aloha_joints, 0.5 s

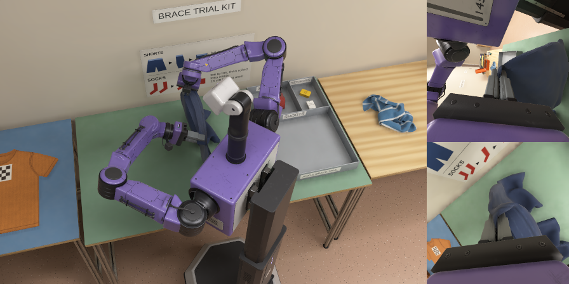R joints 153 59 29 121 69 82 92, 488 -321 309, 31 -17 -94, -89 -41 -21, 8. L joints 99 15 73 97 16 -79 12, 273 -120 333, -82 -48 -31, 26 16 -95, 7. Torso joints 835. Base. Camera -346 784 1770, 32 -51 -80, -84 -54 1
[1.725, 0.261, 1.267, 1.686, 0.283, -1.372, 0.216, 0.07, 2.664, 1.033, 0.508, 2.113, 1.196, 1.436, 1.614, 0.09, 0.835, 0.000, 0.000, 0.000]

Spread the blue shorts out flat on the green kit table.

[1.724, 0.236, 1.271, 1.670, 0.289, -1.387, 0.221, 0.05, 2.710, 1.073, 0.467, 2.138, 1.162, 1.458, 1.610, 0.09, 0.835, 0.000, 0.000, 0.003]
